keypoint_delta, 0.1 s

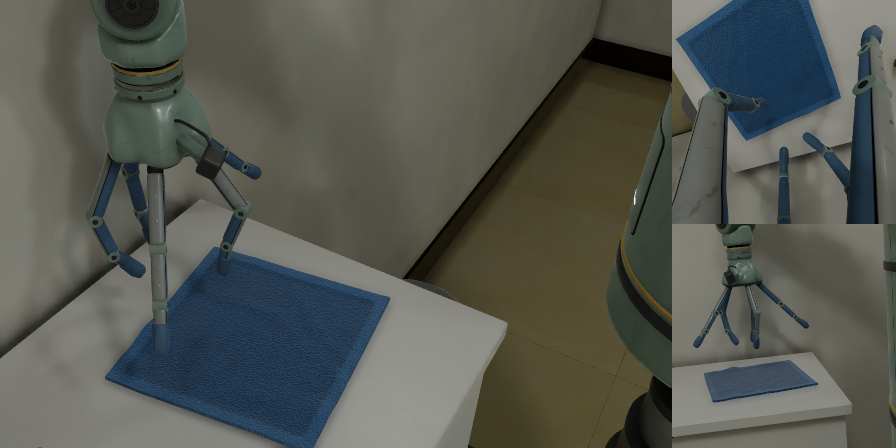R -150 526 609, 1 100 0, -98 1 22, 70, tips 0 -50 192, 137 -44 167, 22 30 192, -22 30 192, -136 -44 167. Camera 1399, 2 62 79, 100 -3 0

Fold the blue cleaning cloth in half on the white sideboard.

R491518498477501498519500503t500512500i502499498m495493500r505493500l498499498
